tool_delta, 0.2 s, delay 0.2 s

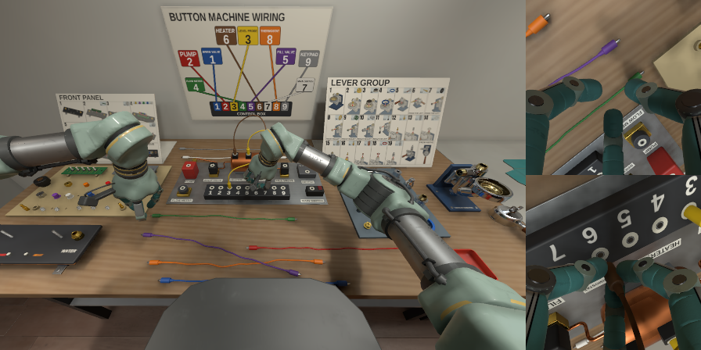R -25 481 486, -27 92 29, -59 -39 71, 9, tips 0 -14 145, 9 6 145, -9 7 145. L -327 409 309, -29 96 3, -95 -29 10, 23, tips 0 20 147, 17 -10 146, -17 -10 146. Base. Head 0 42. Camera 548, 0 68 73, 100 0 0

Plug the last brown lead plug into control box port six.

R498495511500498500491t500508496i486495492m515493491 Lt500500500i500500500m500500500 B500500500
